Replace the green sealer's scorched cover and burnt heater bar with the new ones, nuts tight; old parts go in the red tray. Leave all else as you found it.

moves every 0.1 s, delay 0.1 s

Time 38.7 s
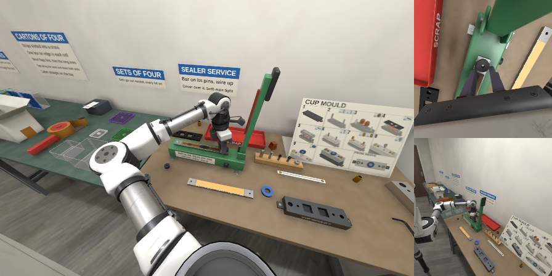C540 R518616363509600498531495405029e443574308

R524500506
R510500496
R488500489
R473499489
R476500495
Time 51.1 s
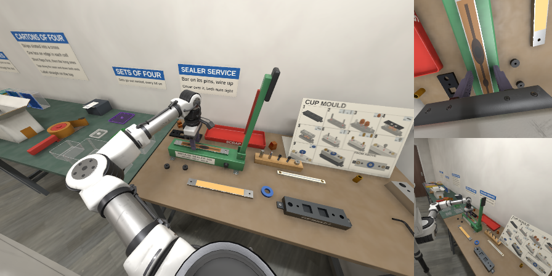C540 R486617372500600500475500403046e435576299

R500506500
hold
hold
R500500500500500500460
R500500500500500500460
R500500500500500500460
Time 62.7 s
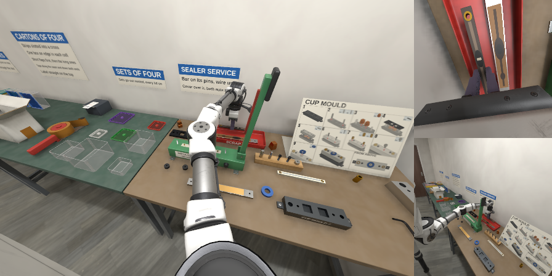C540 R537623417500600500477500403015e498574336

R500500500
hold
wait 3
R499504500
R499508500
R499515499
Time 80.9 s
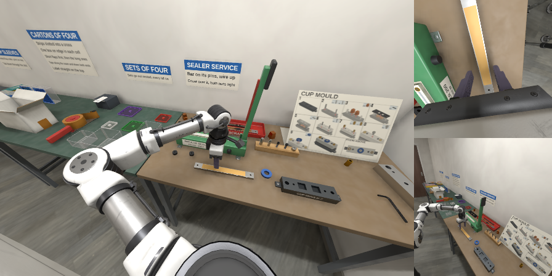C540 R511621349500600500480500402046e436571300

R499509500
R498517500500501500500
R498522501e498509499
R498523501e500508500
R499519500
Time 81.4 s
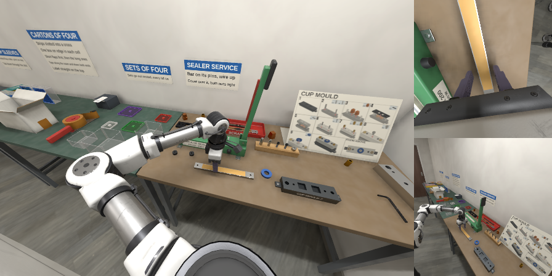C540 R511628349500600500479500402046e435574299

R500513500
R500507500
R500504500
hold
hold
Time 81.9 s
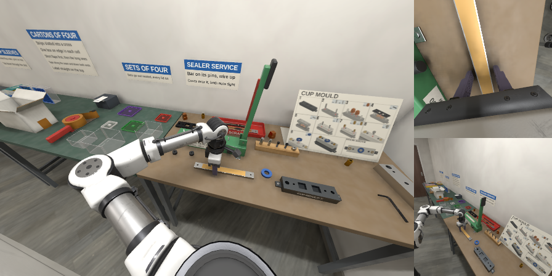C540 R510634349500600500479500402046e435577299

R500499500500500500460
R500499500500500500460
R500500500500500500460
hold
R500500500500500500460
hold
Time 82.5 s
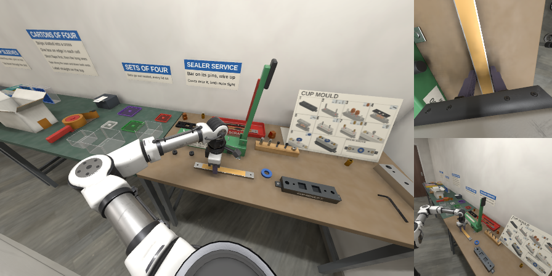C540 R510633349500600500479500402030e435577299

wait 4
R500496500
R500492500
R499485501
R498478503
R495470508500501500500e502483500
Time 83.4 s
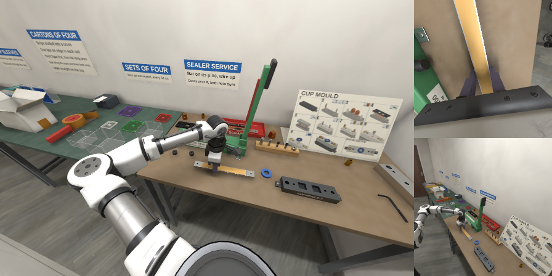C540 R510631349500600500479500402029e435575299

R492464515
R487462524500501500500
R483463532
R479469539500501500500e508487507
R476476544501502500500e510488509
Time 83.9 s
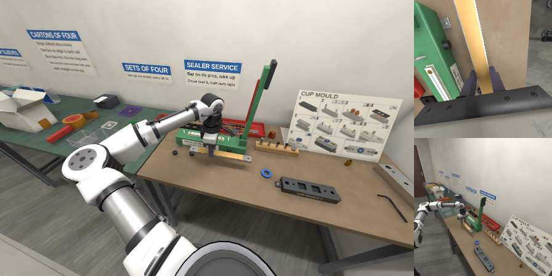C540 R505613359500600499477499403029e437568301

R474488546e511496512
R474498547501501500500e513501515
R477506541e512504514
R482510533501501501500e510504511
R488511522
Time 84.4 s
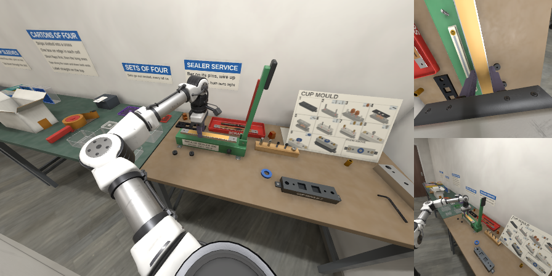C540 R492607381501600499475499403029e443566307

R493510513
R497506505
hold
hold
R500500500
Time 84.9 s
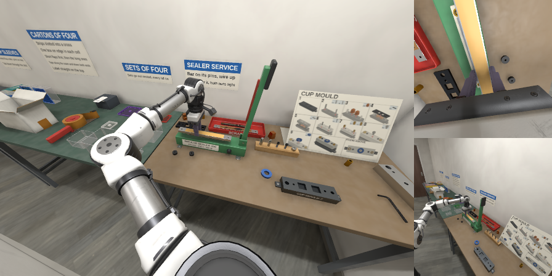C540 R488611388500600500474500403029e445568310

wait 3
R501499503
R502499506
R503499509
R503499511
R502500510
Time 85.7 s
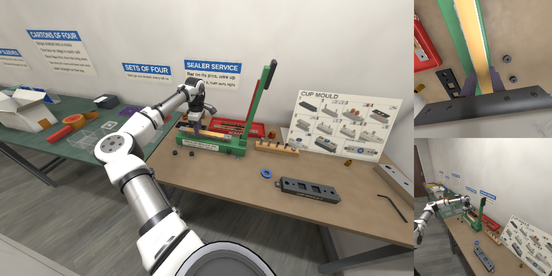C540 R489611390500600500474500403029e447568312

R501500508
R501501504
R501502501
R500503500
R500504500
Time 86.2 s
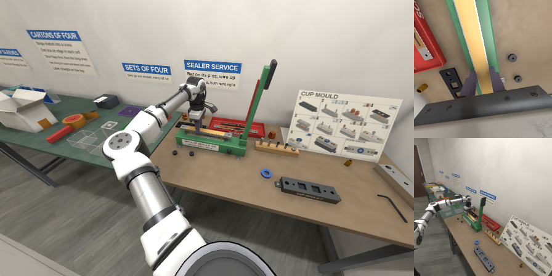C540 R490611393500600500474500403029e449569314

R500504500
R500503500
hold
hold
R500503500
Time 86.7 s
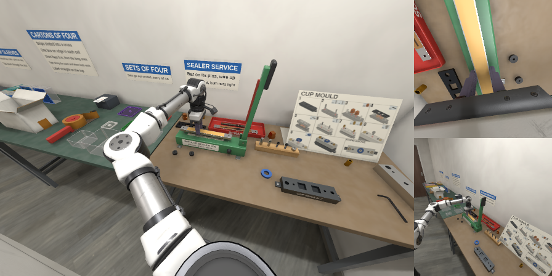C540 R490613393500600500475500403029e449569314

R500506500
R500510500
R500511500e498502498
R500509500
R500505500
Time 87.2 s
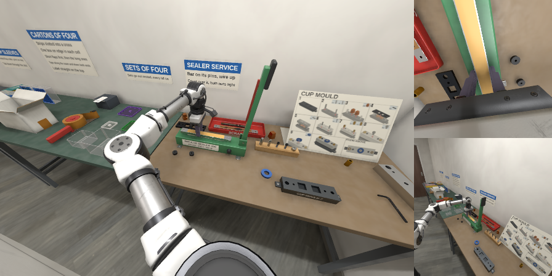C540 R490616393500600500474500403029e449571314

hold
hold
hold
R500500500501500501513
hold
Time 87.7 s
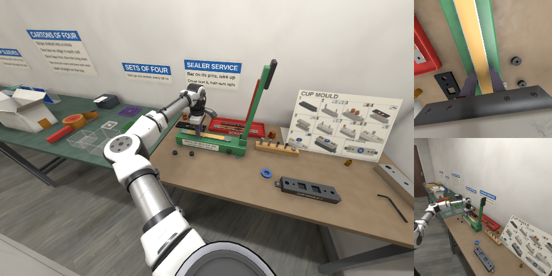C540 R490618393500600500474500403029e449571314

R500501500500500500500
hold
R500500500
hold
hold
hold
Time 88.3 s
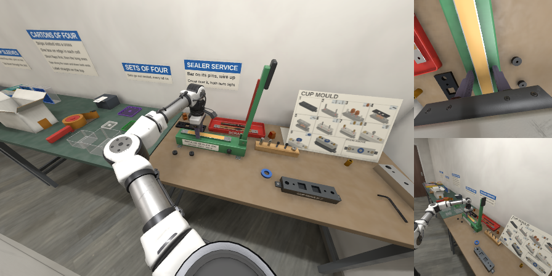C540 R490618393500600500474500403042e448572314

R500496500
R499491499
R498484496500499500500
R496479491500498500500
R491480481500497500500
R487487472500495500500e479491478
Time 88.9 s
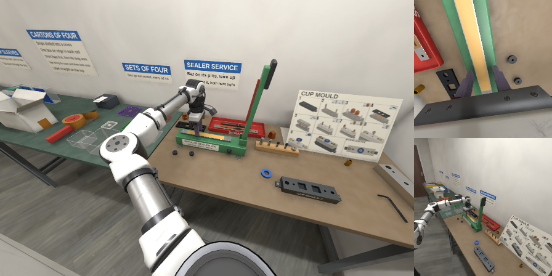C540 R489612392500600500476500403042e448569312

R484503465500493500500e473497471
R484519463499492500500
R487530469499493499500
R490532477499494500500
R494526486499496500500
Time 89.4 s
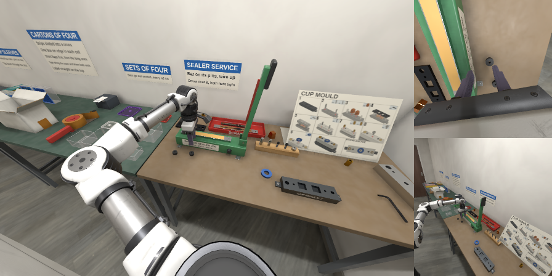C540 R482616375500600500487500401042e435570298

R497517493
R499508497500499500500
hold
R500500500
hold
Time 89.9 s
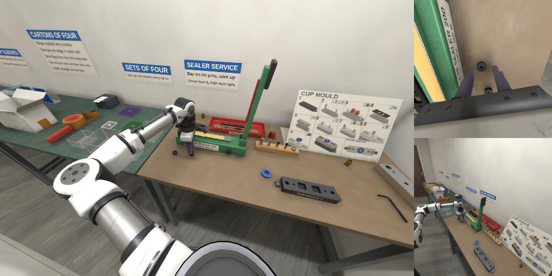C540 R480624371500600500491500400042e432575295

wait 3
R500505501
R500511502e501502502
R500518502e501505502
R500521502e500509501
R500518501e500510501
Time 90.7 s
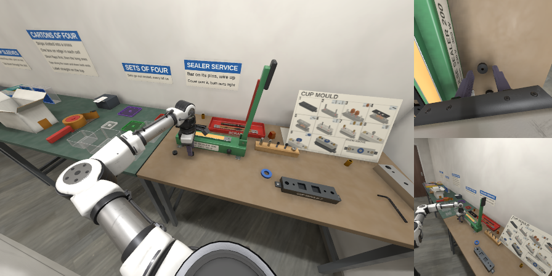C540 R480628372500600500491500400042e432576295

R500510501e499505499
R500504500
hold
R500500500500500500460
R500500500500500500460
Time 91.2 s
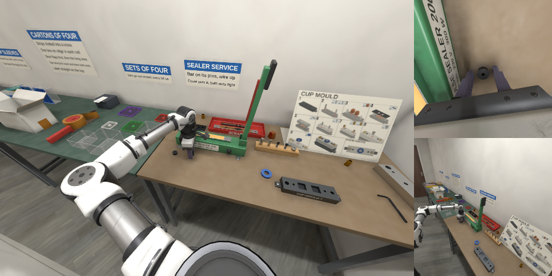C540 R480634372500600500491500400042e432579295

R500500500500500500460
R500500500500500500462
hold
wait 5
R500497500
R500492500
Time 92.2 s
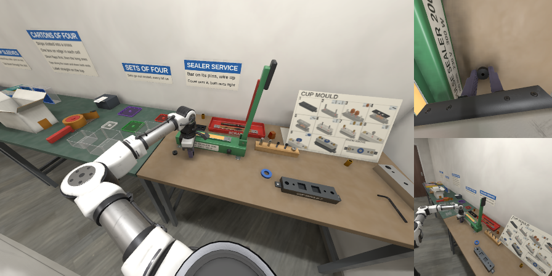C540 R480634372500600500491500400025e432579295

R503484501
R508476502
R516468504500499500500e508482509
R523462506500498500500e513476514
R532461508499497500500
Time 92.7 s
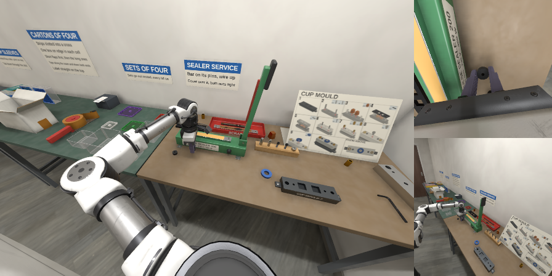C540 R482626373500600500491500400025e434575297

R539463509499497500500
R546472511500497500500
R549481512500496500500e531487528
R553491512500496500500e534489528
R553497512500497500500e536494528
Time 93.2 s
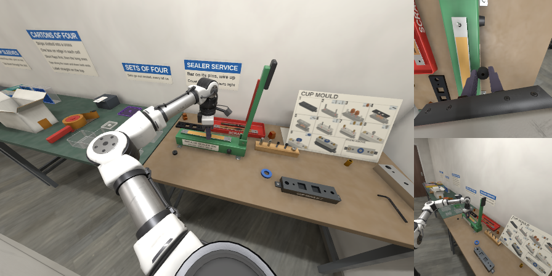C540 R504607378500600500498500400025e447565311

R547502511500498500500e532498523
R537505509500498500500
R523505506
R513504503
R505503501
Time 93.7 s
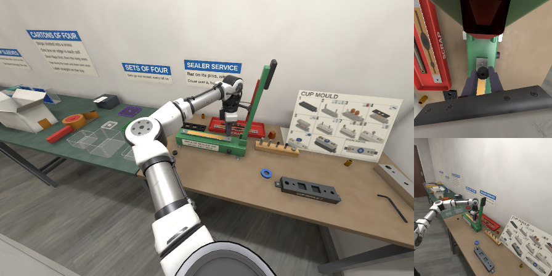C540 R526608384500600500502500400025e462563322

hold
hold
hold
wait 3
R499502500
R499505500
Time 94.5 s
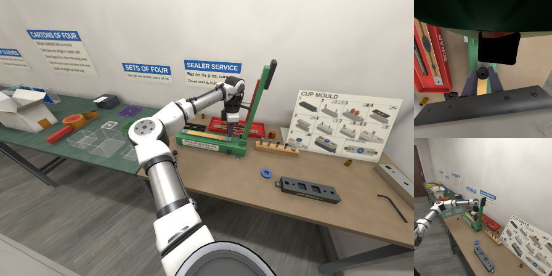C540 R527608384500600500502500400025e463564323

R499508500
R499510500
R499510500
R499509500
R500507500
